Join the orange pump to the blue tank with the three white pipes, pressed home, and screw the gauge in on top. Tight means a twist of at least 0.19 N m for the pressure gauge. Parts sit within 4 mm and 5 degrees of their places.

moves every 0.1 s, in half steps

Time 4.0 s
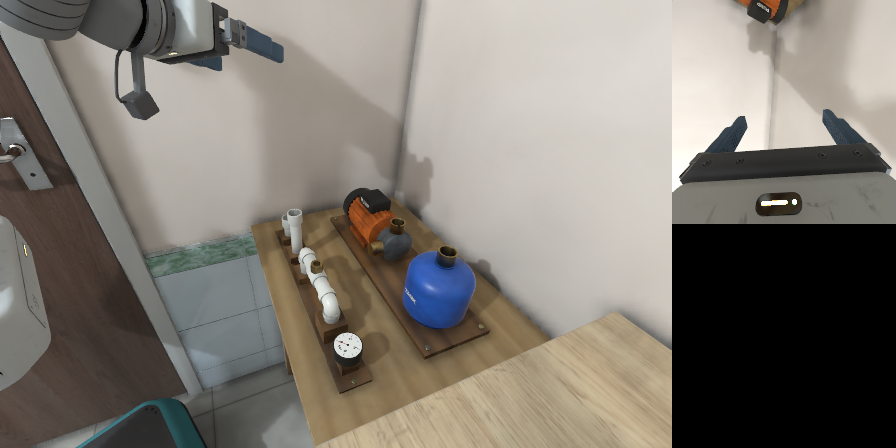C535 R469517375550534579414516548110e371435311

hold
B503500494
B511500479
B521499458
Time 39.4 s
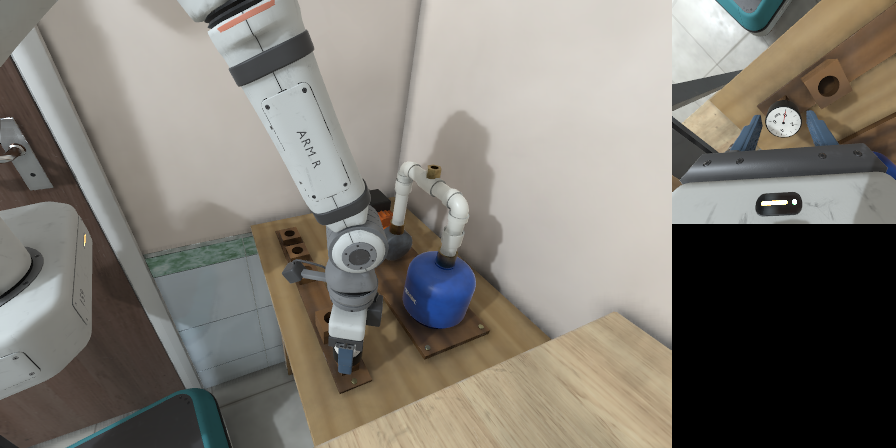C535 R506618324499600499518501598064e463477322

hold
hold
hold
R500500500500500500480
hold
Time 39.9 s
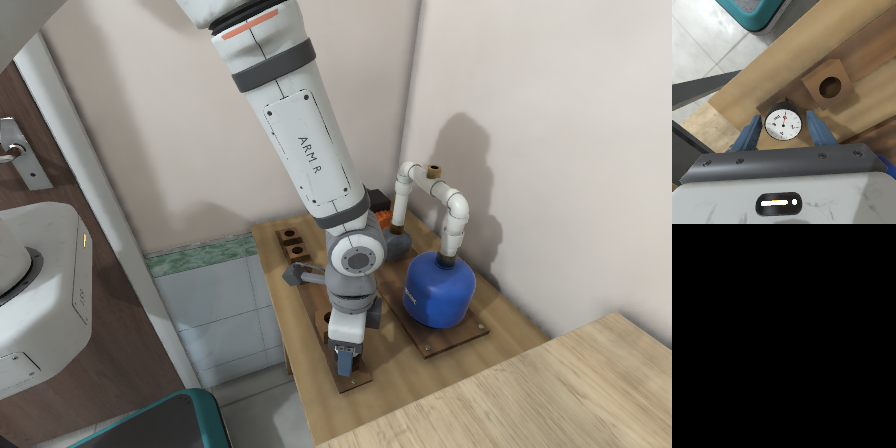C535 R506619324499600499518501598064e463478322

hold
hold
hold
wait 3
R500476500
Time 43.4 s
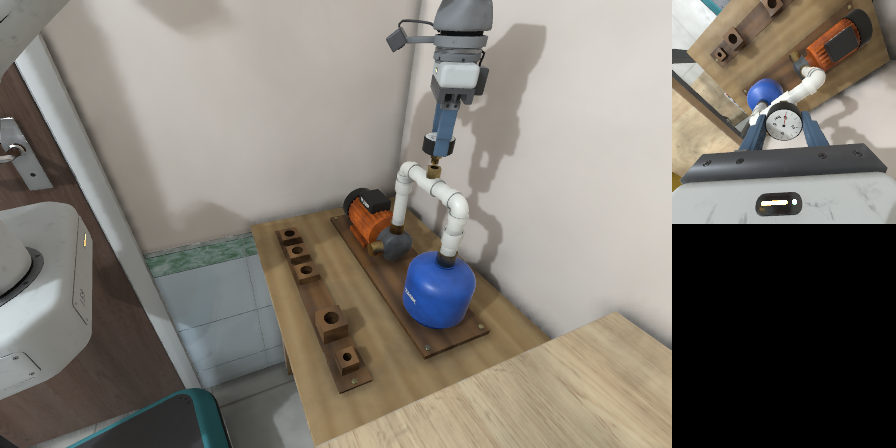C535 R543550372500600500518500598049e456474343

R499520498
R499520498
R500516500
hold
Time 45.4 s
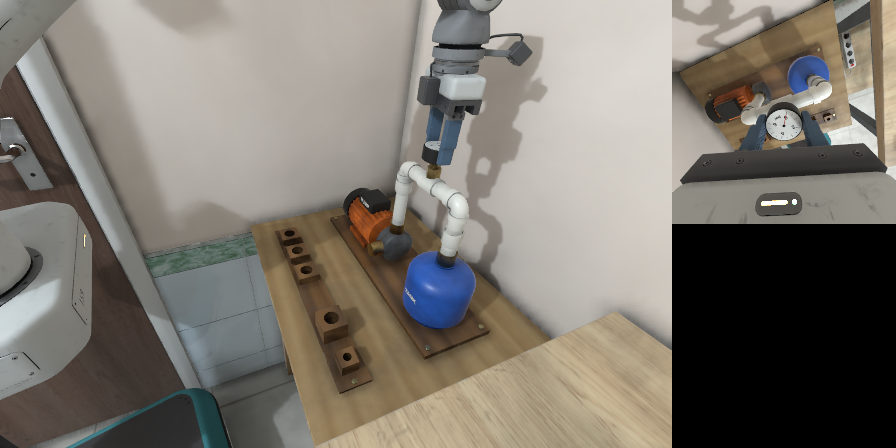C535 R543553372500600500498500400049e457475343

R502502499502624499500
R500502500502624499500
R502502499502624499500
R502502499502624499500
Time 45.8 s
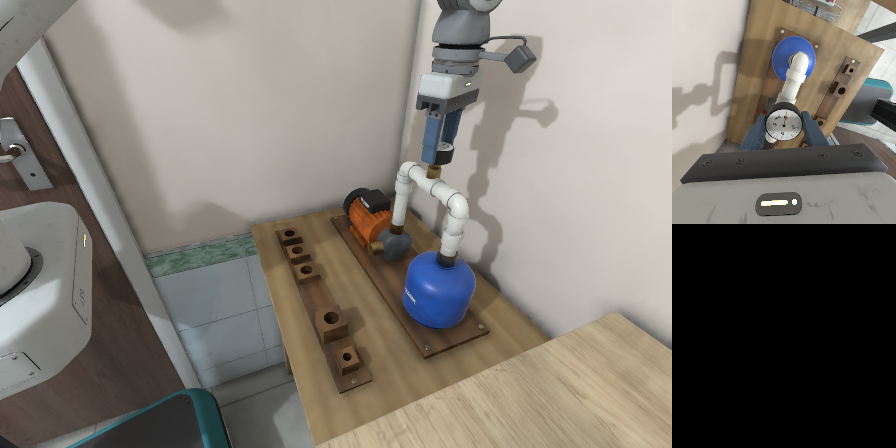C535 R543553372500600500424500436049e457475344

R502502499502624499500
R502502499501624497500
R502502499501624497500
R502502499501624497500
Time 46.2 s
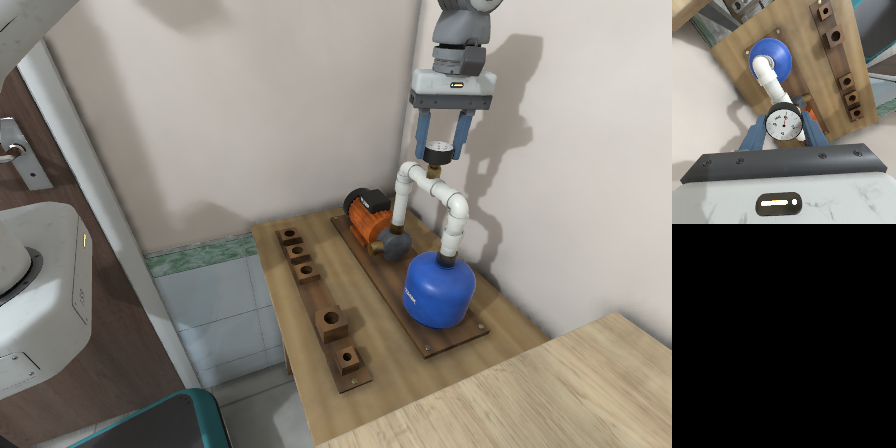C535 R543553372499600500401500515049e457475344

R502502499501624497500
R502502499501624497500
R502502499501616497500
R500500500501578497500
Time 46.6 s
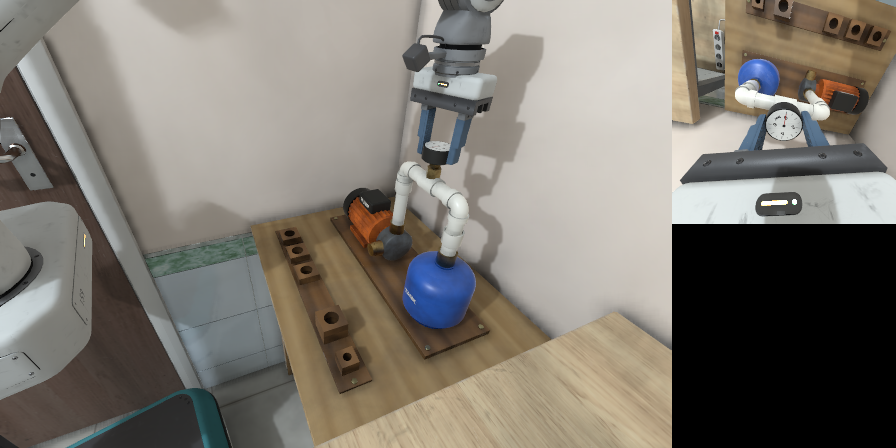C535 R543553372500600500443500582049e457475343

hold
R500500500499506498500
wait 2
R500502500499498498510
R500502500499488498508
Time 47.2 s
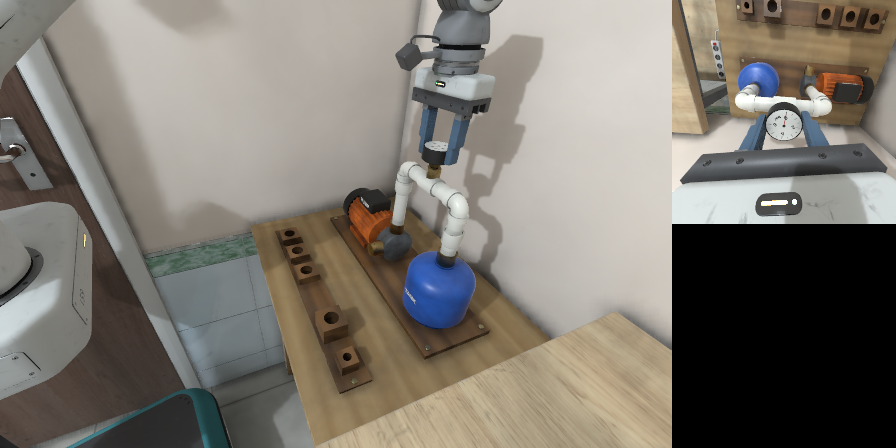C535 R543553372500600500448500586052e457474343

R500500500497446499500
R500498500497402499500
R500498500498376501500
R499500498498372501500
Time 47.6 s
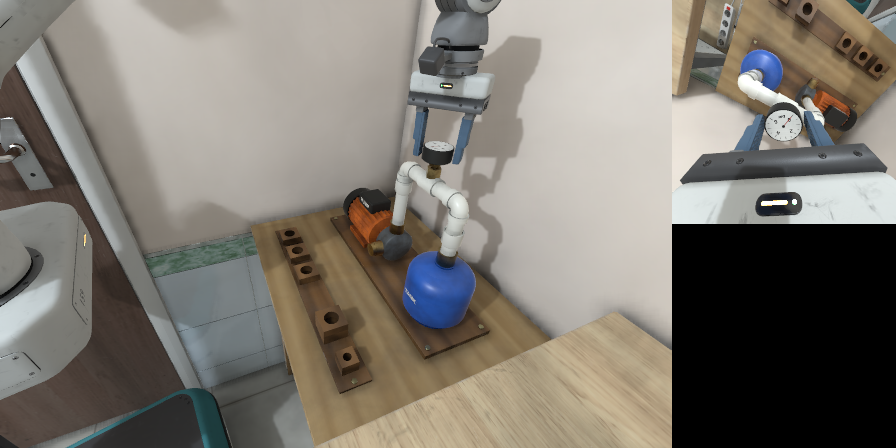C535 R543553372501600500417501555057e456474344

R501500497498372501500
R500500500498370501500
R500498500498370501500
R500498500498370501500
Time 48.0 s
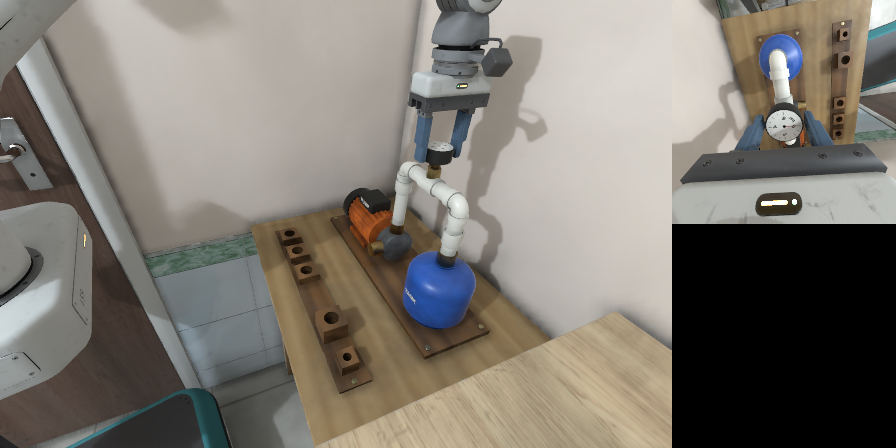C535 R544553372501600500409500459057e457475344

R499498498498370501500
R500500500498370501500
R500500500498370501500
R500500500498370501500
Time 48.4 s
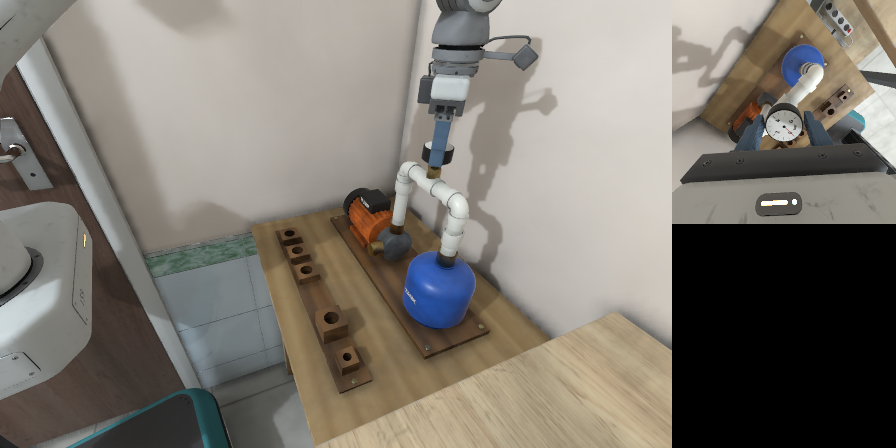C535 R544553372501600499475500403057e457475344

R499498498498370501500
R497498499498372501500
R498500501498372501500
R500500500498370501500
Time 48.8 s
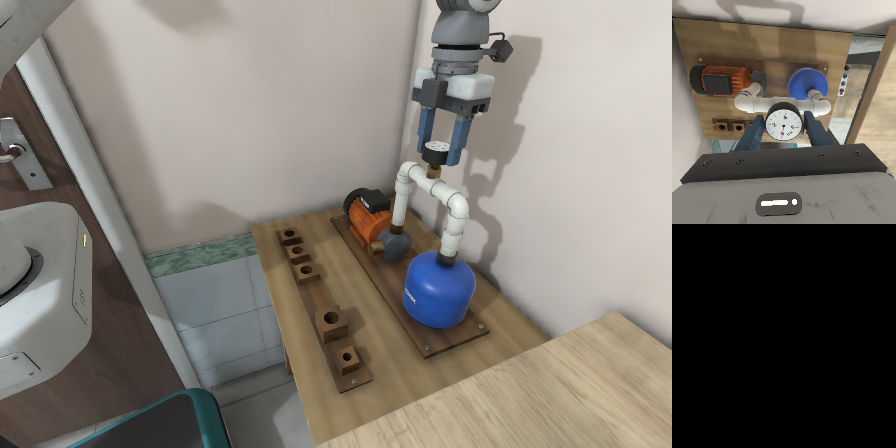C535 R543553372501600499560499420057e456474343

R500500500498370501500
R500498500498370501500
R500500500498370501500
R500500500498370501500
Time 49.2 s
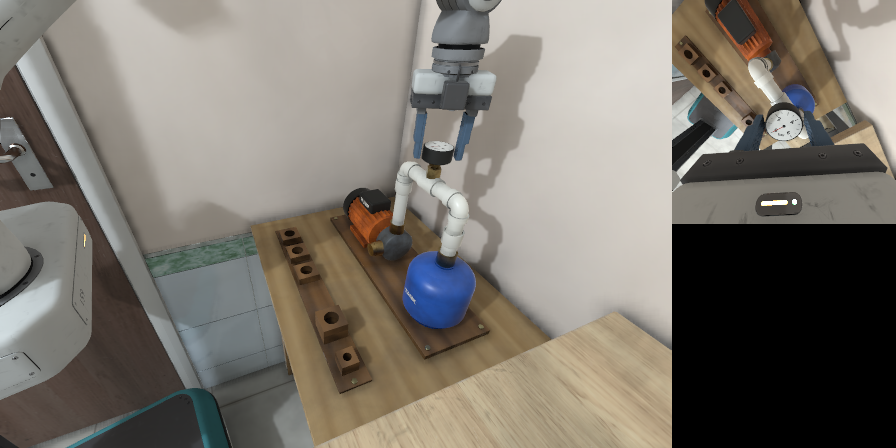C535 R543553372501600499600499497057e457475344

R500500500498370501500
R500498500498372501500
R500498500500372500500
R499500498500370500500
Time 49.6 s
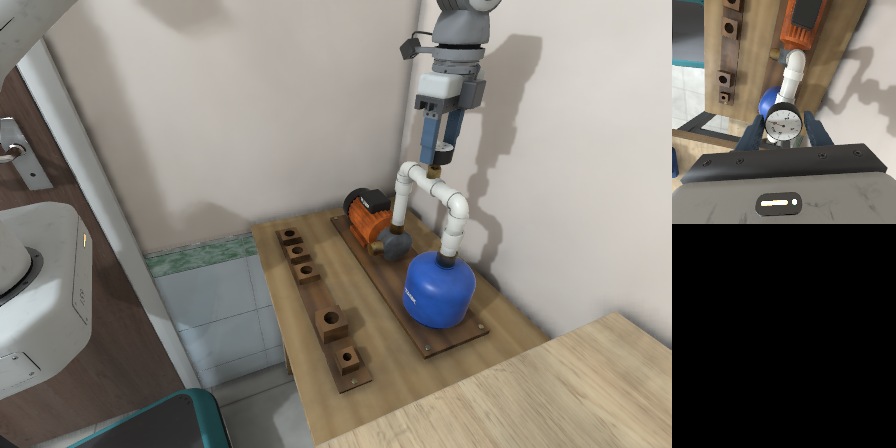C535 R544553372500600499573500568057e457475344

R499500498498370501500
R500498500498378501500
R501500502500420500500
R500500500500466500500
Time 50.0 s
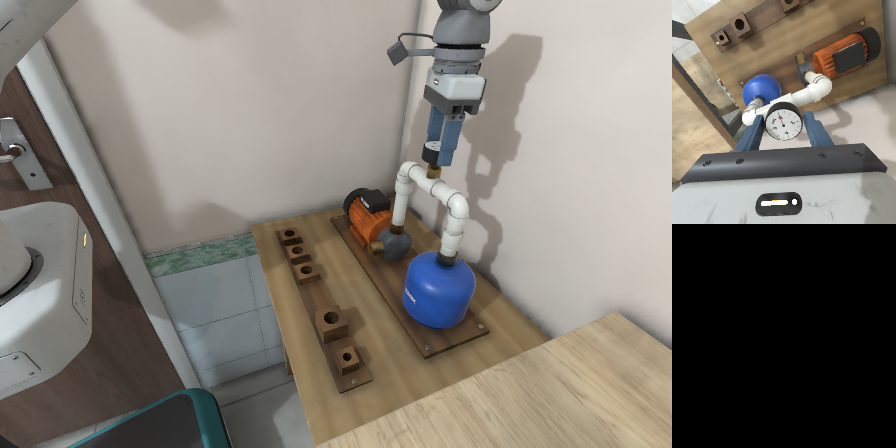C535 R544553372500600499497501600057e457475344

hold
hold
hold
R500500500500502500488
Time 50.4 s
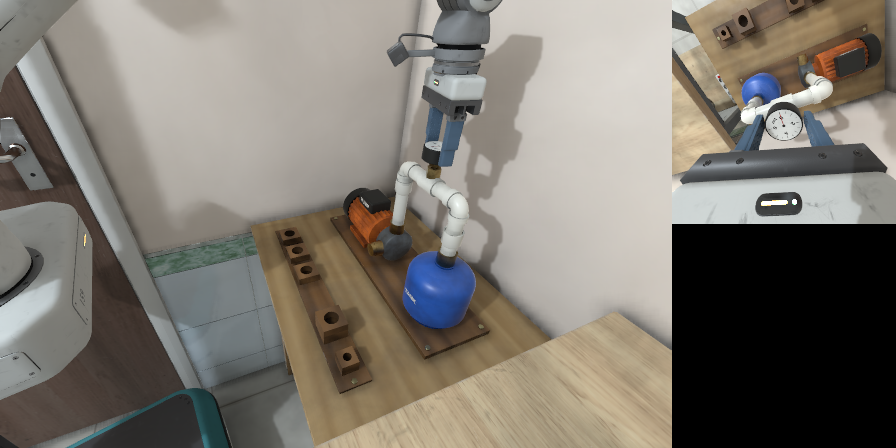C535 R544553372500600500490501600057e457475344

R500500500500504500500
R500500500500506500500
R500500500500514500500
R500500500502554499500
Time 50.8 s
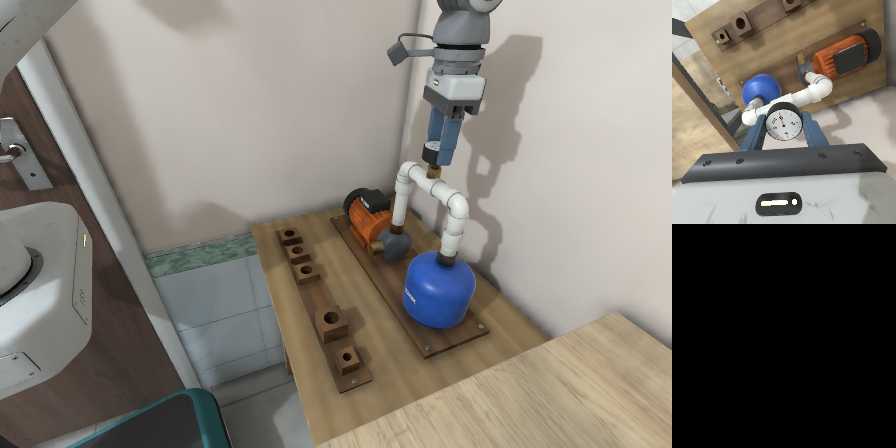C535 R544553372500600499498501600049e457475344

R500500500502598499495
R500500500502624499500
R500500500502628499500
R500500500502628499500
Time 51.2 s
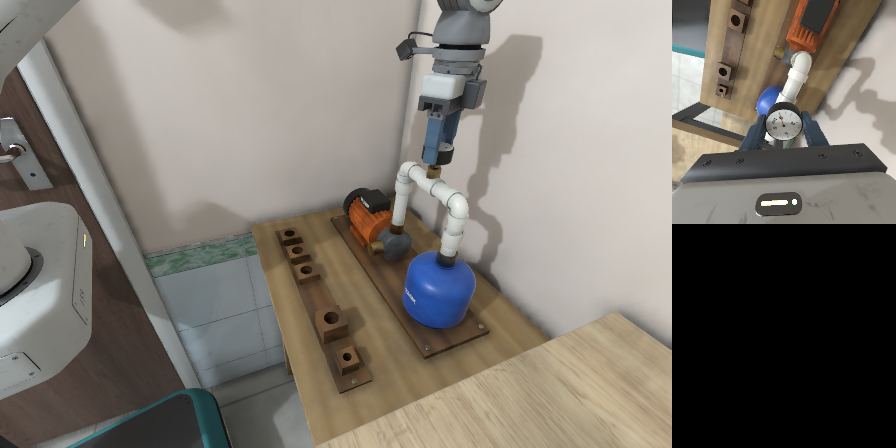C535 R544553372500600499565501576049e457475344

R500500500501630497500
R501500502503630497500
R501500502503630497500
R501500502503628497500
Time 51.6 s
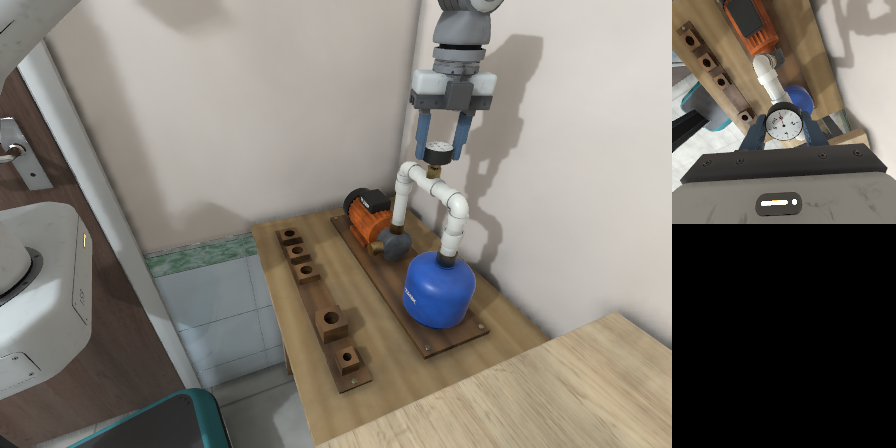C535 R543553372499600499599501486049e457475344

R501500502503628497500
R503500501501630497500
R503500501501630497500
R503500501501630497500
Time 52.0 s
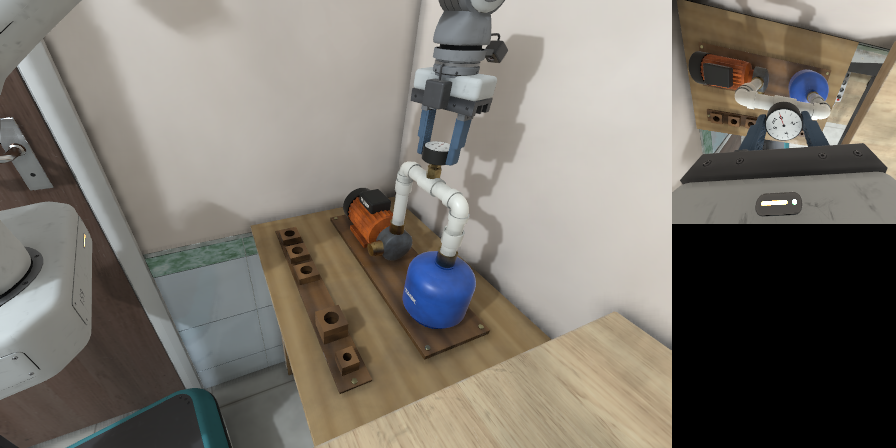C535 R543553372499600500552501414049e457475343

R502500499501630497500
R502500499499630498500
R502500499499628498500
R502500499501628497500
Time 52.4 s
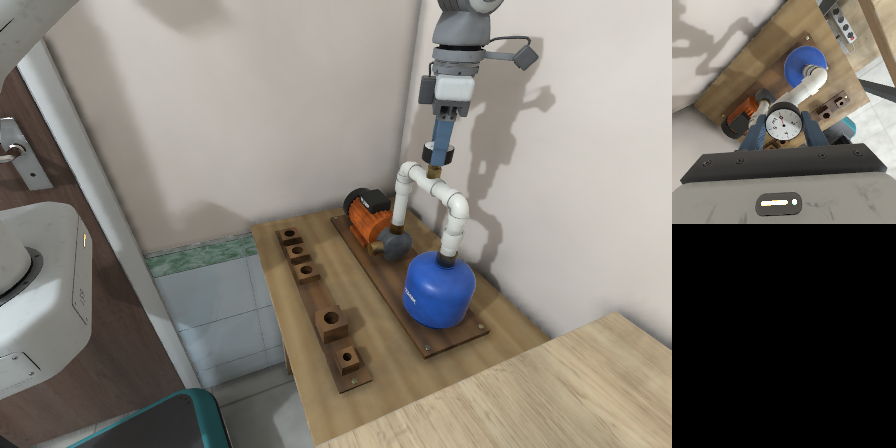C535 R543553372500600500466500406049e457475343

R502500499501630497500
R502500499501630497500
R502500499502630499500
R502500499502630499500
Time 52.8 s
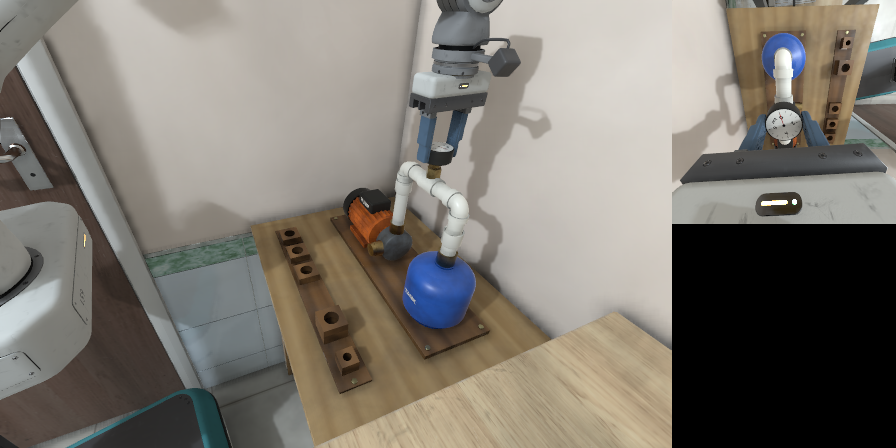C535 R543553372500600500405500468049e457475344

R502500499501630497500
R502500499501628497500
R502500499501628497500
R502500499501630497500
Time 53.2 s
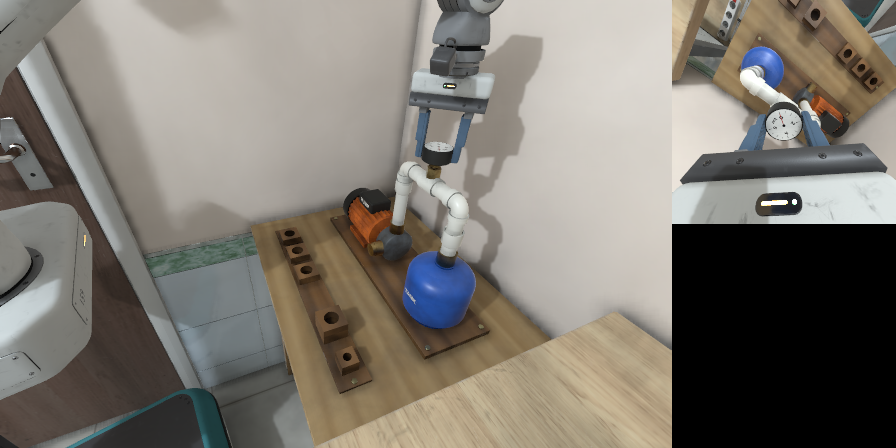C535 R543553372500600500415500553049e457475344

R502500499501622497500
R500500500501580497500
hold
R500500500499506498500
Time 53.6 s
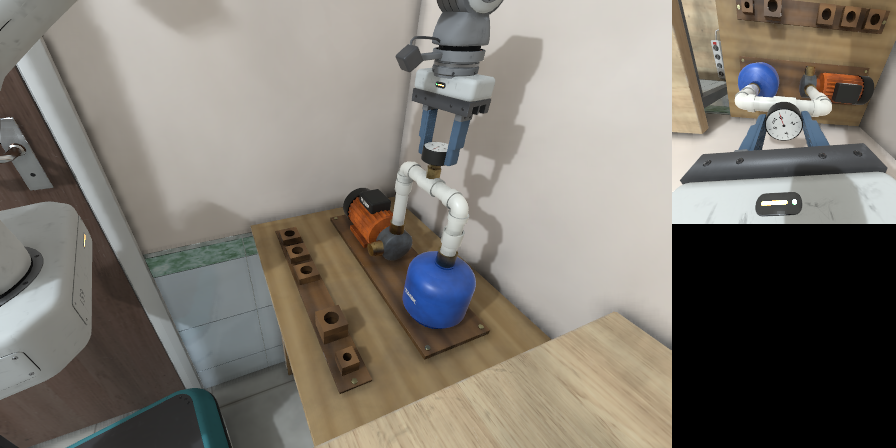C535 R543553372500600500448500586049e457475343

hold
hold
R500500500499498498510
R499500498499488498508
R500500500499446498500
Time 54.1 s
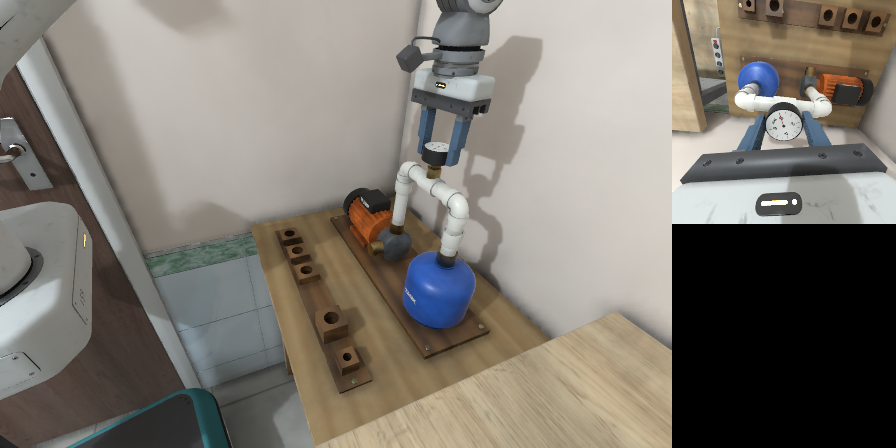C535 R543554372500600500444500583057e457475343

R500498500497402499500
R500498500497376499500
R500498500498372501500
R499500498498370501500
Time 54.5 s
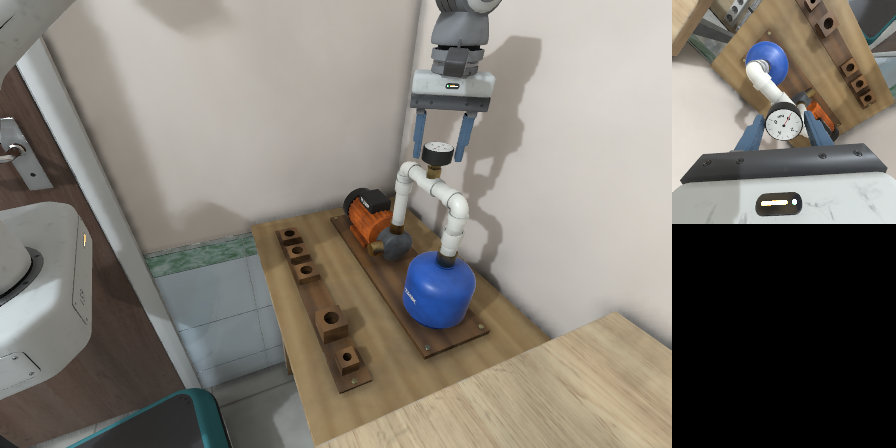C535 R544553372501600500401501514057e456474344

R499500498498370501500
R500500500498370501500
R500498500498372501500
R500500500498370501500
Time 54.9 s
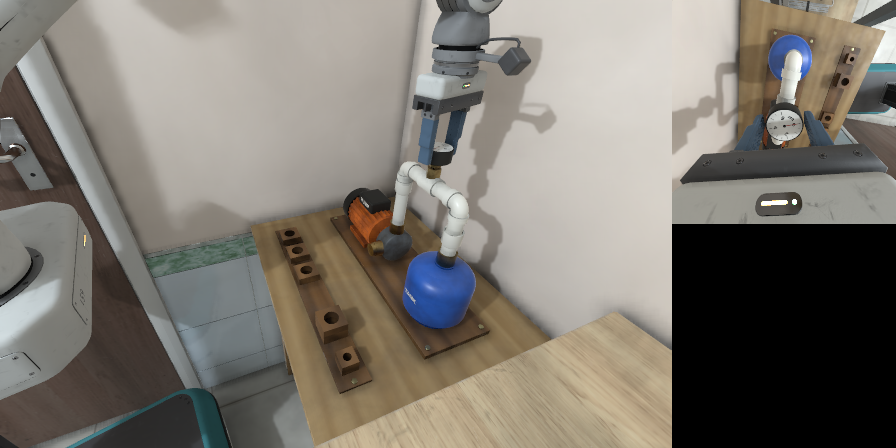C535 R544553372501600500420500440057e457475344

R499500498498370501500
R500500500498370501500
R500500500498372501500
R500500500498370501500
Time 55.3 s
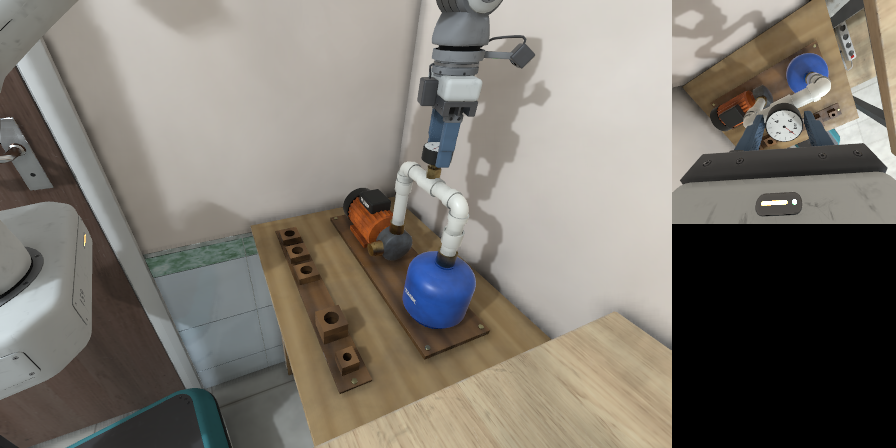C535 R544554372501600500497500400057e457475344

R497498499498370501500
R499498498498370501500
R500498500498370501500
R500500500498370501500
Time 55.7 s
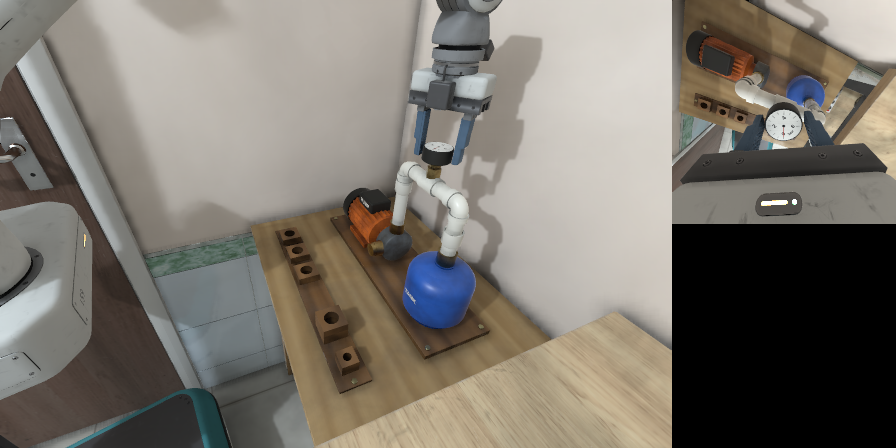C535 R544553372500600499583499444057e457475344

R500500500498372501500
R500500500498372501500
R500500500498370501500
R500500500498370501500
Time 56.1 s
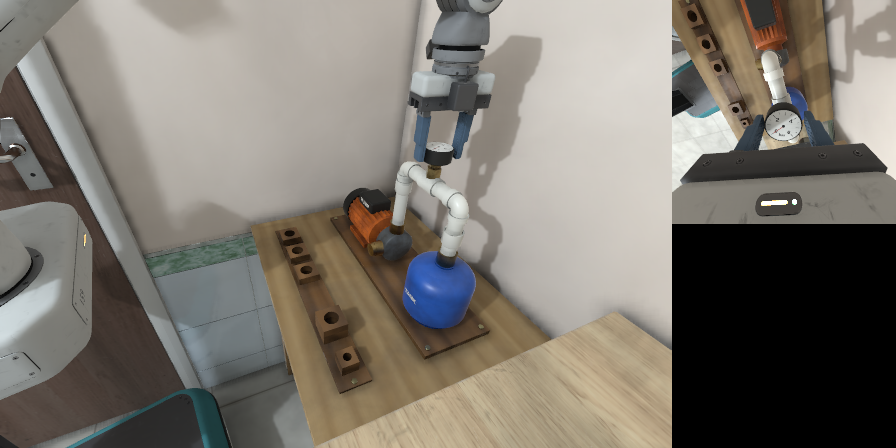C535 R544554372500600499595500530057e457475344

R500500500500370500500
R500498500500370500500
R499500498498370501500
R498498501498370501500
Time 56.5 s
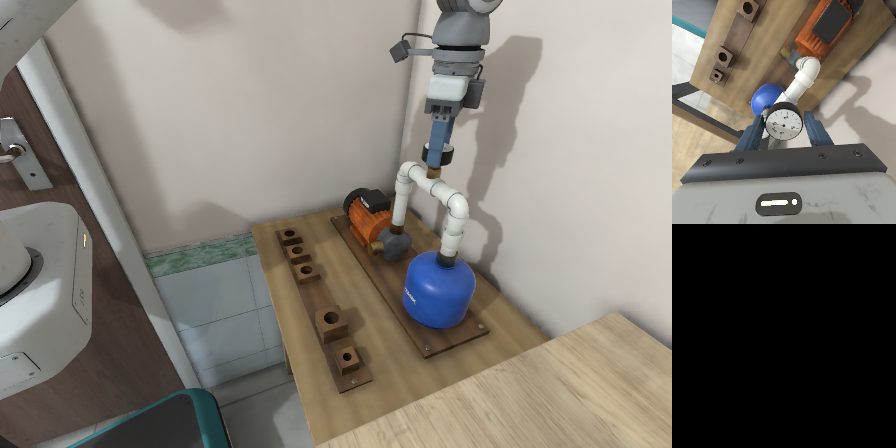C535 R544553372501600500546500589057e457475343

R498500501498378501500
R500498500500420500500
hold
hold
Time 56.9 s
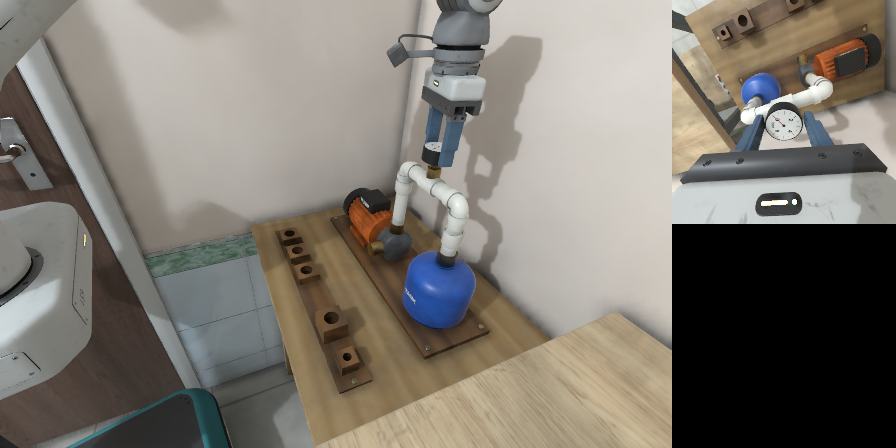C535 R544553372500600500490500600057e457475344

R500500500500500500500
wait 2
R500500500500502500488
R499500498500504500500
R499500498500506500500
R500500500500514500500
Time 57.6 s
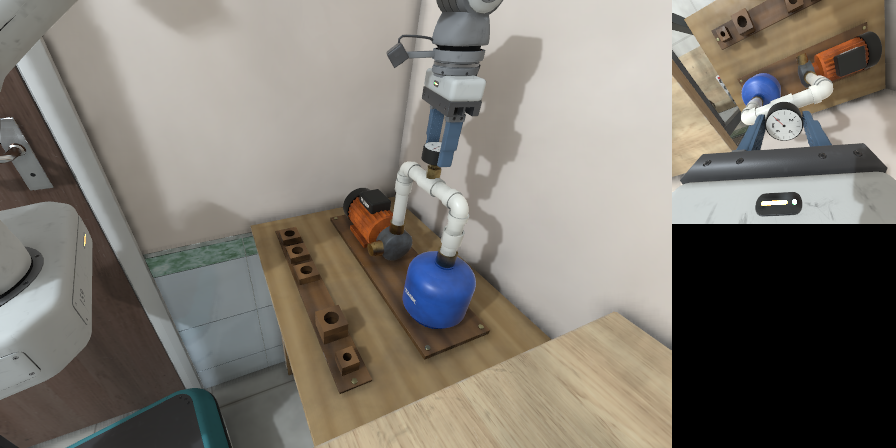C535 R544553372500600500492500600052e457475343

R500500500500554500500
R500500500502598499500
R500500500502624499495
R500500500502628499500
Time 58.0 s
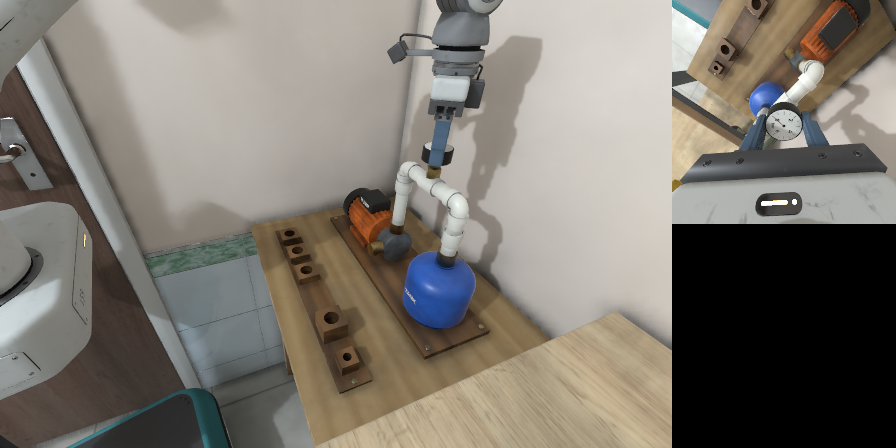C535 R543554372500600499546501589049e457475344

R500500500502628499500
R500500500501630497500
R501500502501630497500
R503500501503630497500
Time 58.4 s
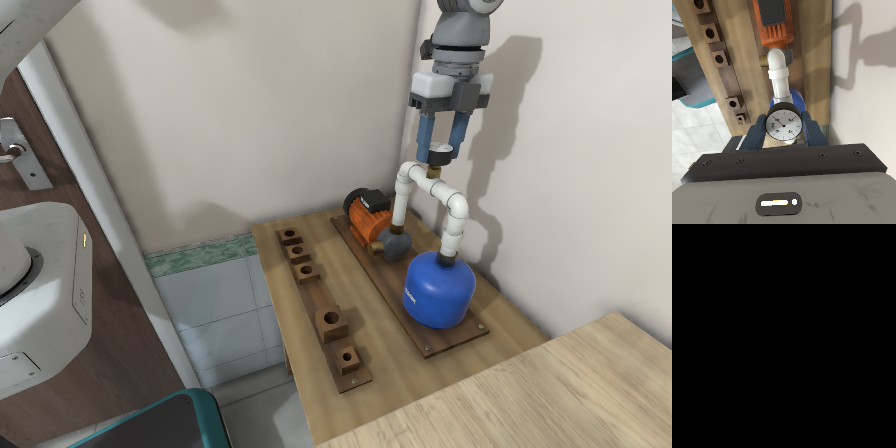C535 R543554372499600499598501519049e457475344

R503500501503628497500
R503500501503628497500
R503500501501630497500
R502500499501630497500
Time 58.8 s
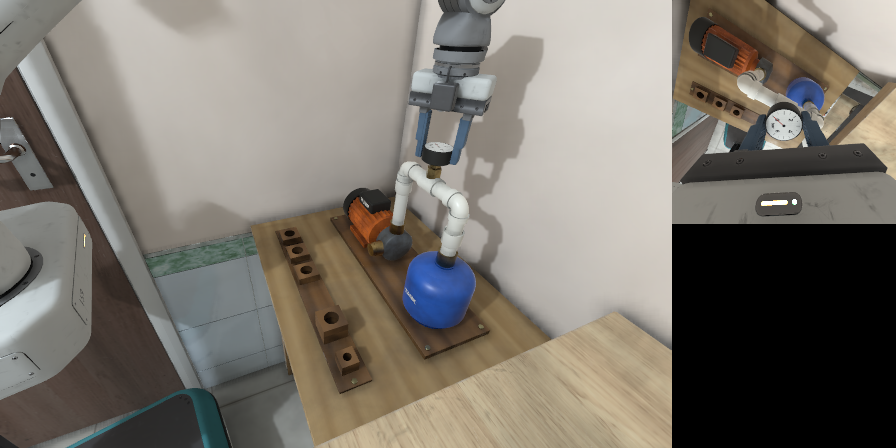C535 R543554372499600500577501436049e457475343

R502500499501630497500
R502500499499630498500
R502498499499630498500
R502498499499628498500
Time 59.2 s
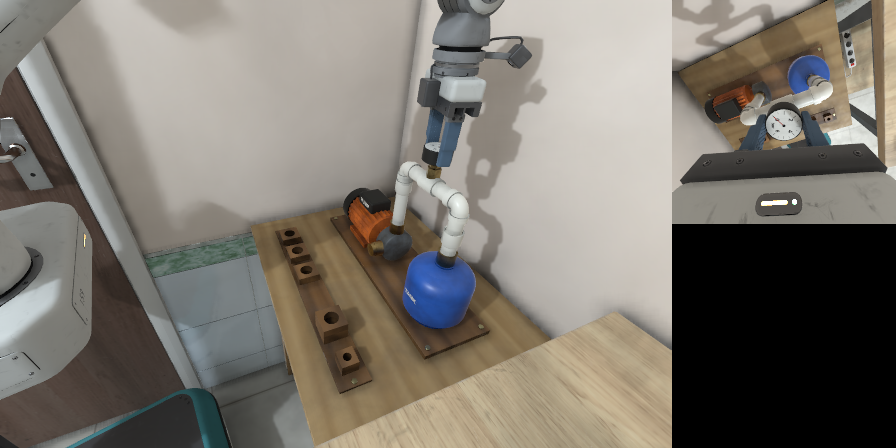C535 R543554372499600500498500400048e457475343

R502498499501628497500
R502498499501630497500
R502498499501630497500
R502498499501630497500
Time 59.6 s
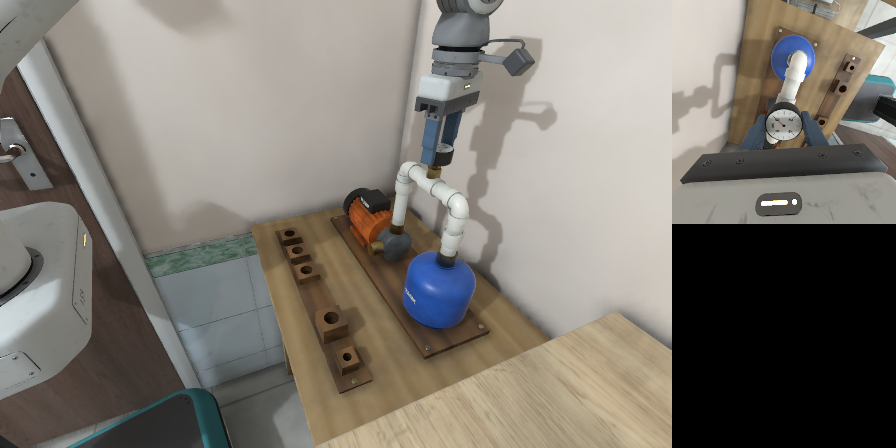C535 R543554372500600500421500438048e457475344

R502498499501630497500
R502498499501630497500
R502498499501628497500
R502498499501628497500
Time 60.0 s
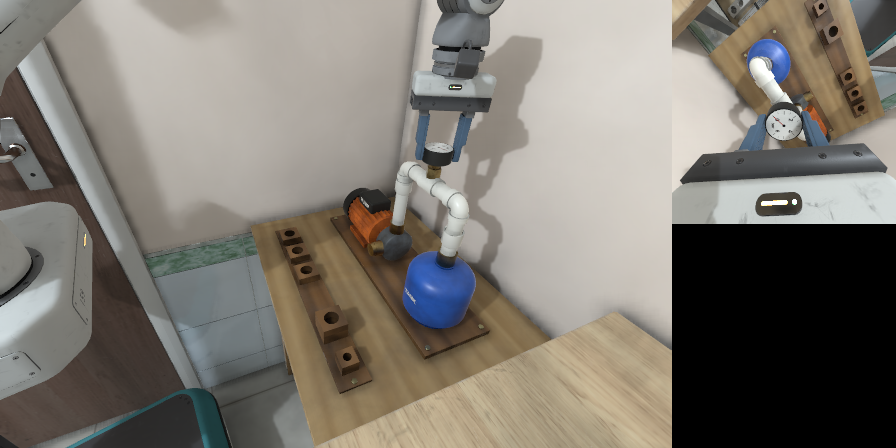C535 R543554372499600500403500523048e457475344

R502498499501630497500
R502498499501622497500
R501498497501580497500
R499498498499534498500
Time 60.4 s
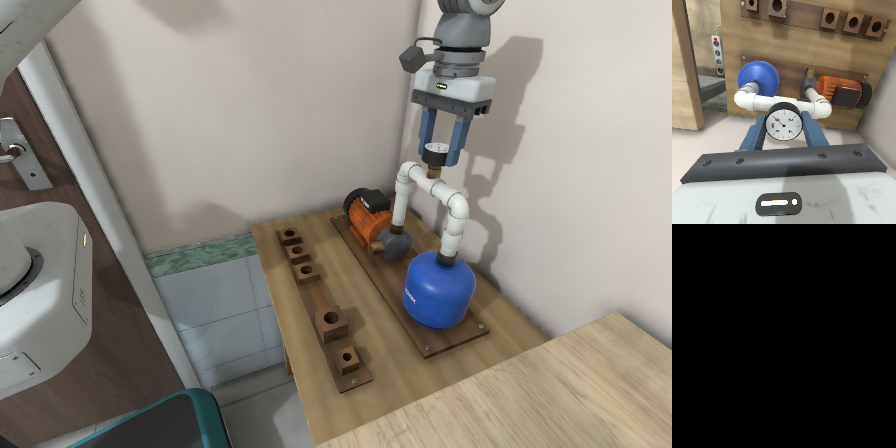C535 R544554372500600500446500584049e457475343

hold
R502498499499500498500
hold
hold
R499498498499498498510
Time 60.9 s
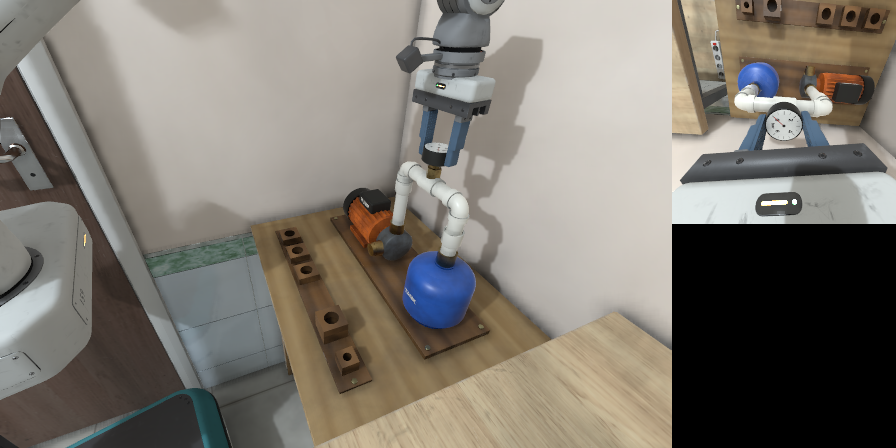C535 R544554372500600500449500586048e457475343

R499498498499488498508
R500498500499446498500
R500500500497402499500
R500500500497376499500
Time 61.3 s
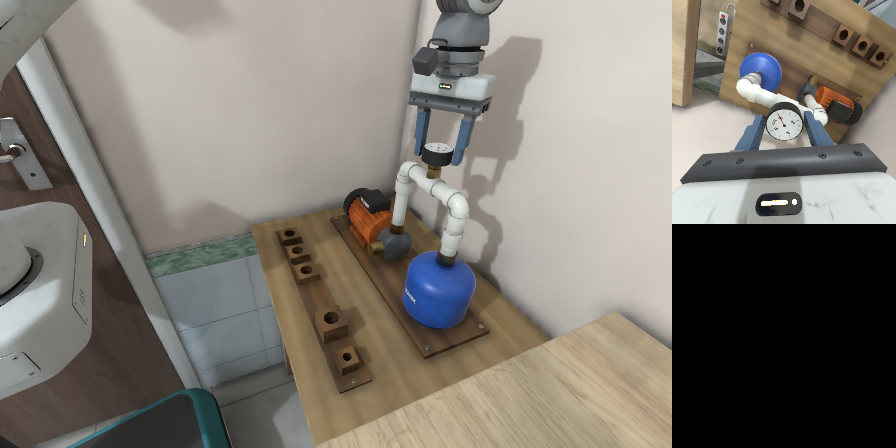C535 R544554372501600500423501564057e457475343

R500500500498372501500
R500500500498370501500
R500500500498370501500
R498500501498370501500
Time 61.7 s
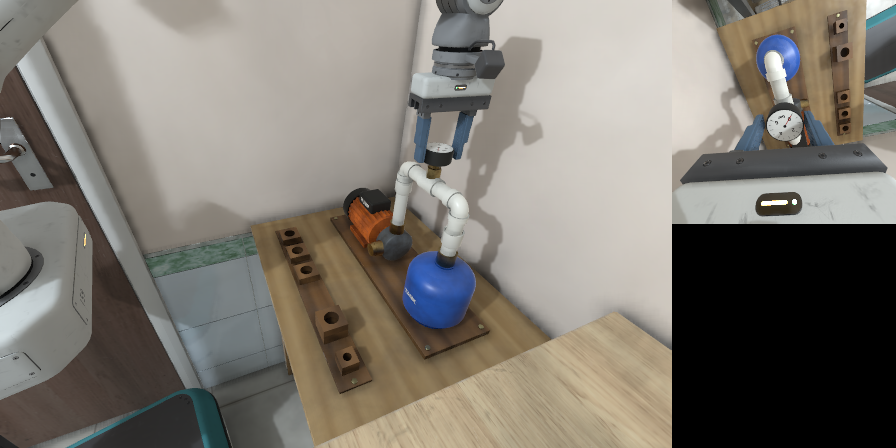C535 R544554372501600500405501469057e457475344

R497498499498370501500
R499500498498370501500
R500500500498370501500
R500500500498370501500
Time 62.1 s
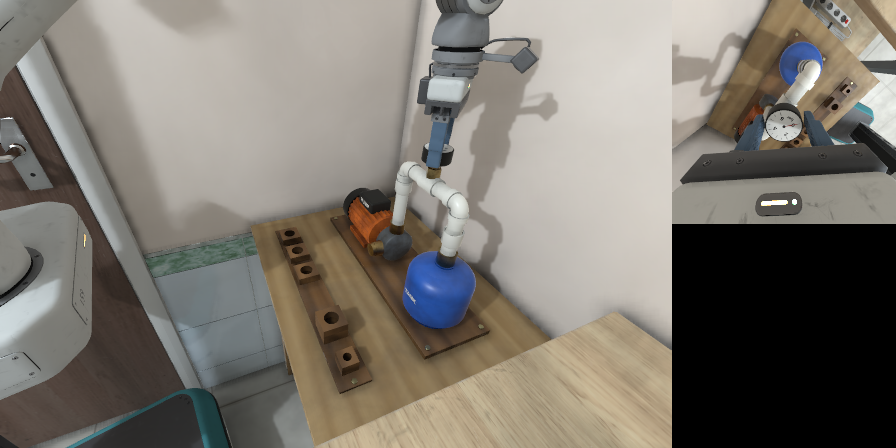C535 R544554372501600500465500406057e457475343

R500498500498370501500
R499498498498372501500
R500500500498372501500
R500500500498370501500
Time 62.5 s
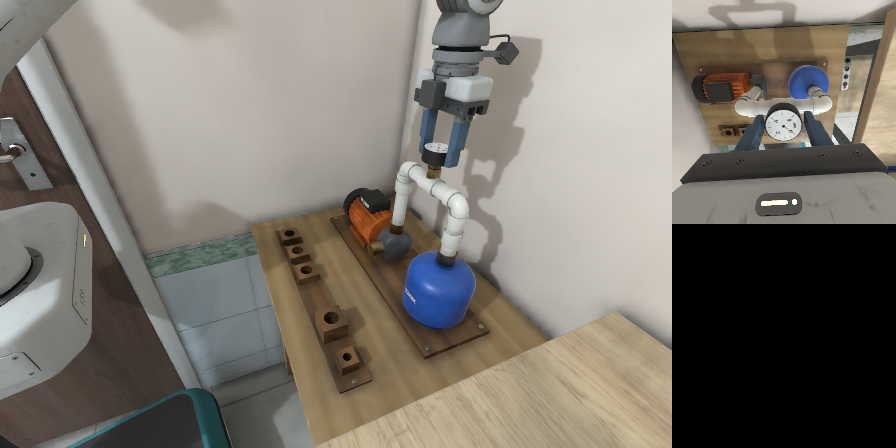C535 R544554372500600500550499414057e457475344

R500500500498370501500
R499500498498370501500
R499500498498370501500
R500500500498370501500
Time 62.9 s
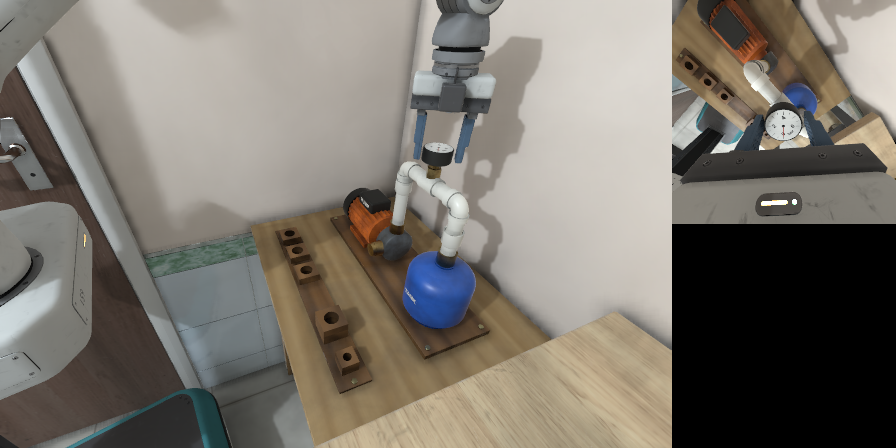C535 R544554372500600499599500486057e457475344

R500498500498370501500
R498498501498370501500
R498498501500372500500
R500500500500372500500
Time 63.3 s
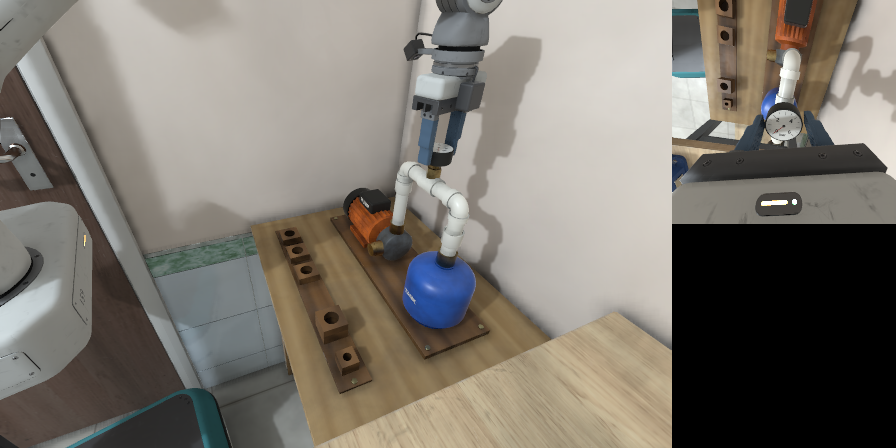C535 R543554372500600500573500568057e457475344

R502500499498370501500
R500500500498370501500
R498500501500378500500
R499500498500420500500
